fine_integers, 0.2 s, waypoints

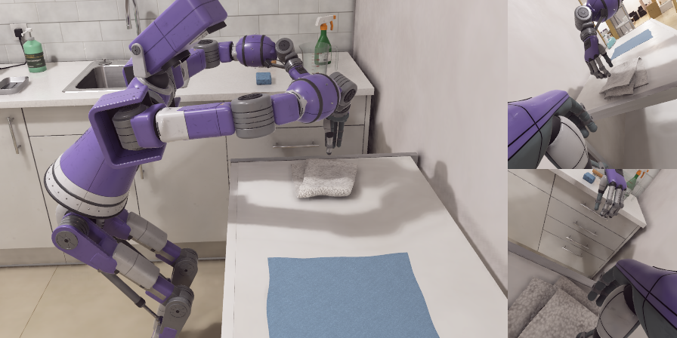R 599 -20 88, -6 -10 -99, 17 98 -11, 47, tips 15 16 124, 21 78 126, 4 78 126, -12 78 122. L 559 300 103, 12 -23 -97, -45 85 -26, 45, tips 15 -17 124, 21 -77 125, 4 -77 125, -12 -77 121. Camera 376 -1399 712, 0 89 -45, 100 -2 -3
59934,-2011,8761,-2692,-30785,1594,4743,1514,1558,12443,2125,7787,12561,385,7813,12553,-1236,7798,12188,55944,30043,10315,-7349,29679,-3915,4532,1528,-1658,12432,2129,-7685,12499,407,-7695,12515,-1238,-7743,12133

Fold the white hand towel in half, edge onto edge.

59968,-1992,8765,-2679,-30818,1568,4768,1530,1565,12445,2108,7805,12599,381,7824,12553,-1233,7816,12190,55952,30043,10357,-7343,29676,-3916,4539,1536,-1667,12434,2133,-7690,12497,410,-7728,12495,-1235,-7748,12129
